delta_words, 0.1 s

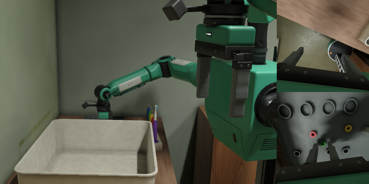R -159 578 1542, 1 100 0, -11 0 99, 29. L 135 133 526, 0 100 0, -23 0 97, 110. Base. Camera 606, 1 23 97, 100 -2 0

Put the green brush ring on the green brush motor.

R down 12 tipaway 0 L right 0 B500500500
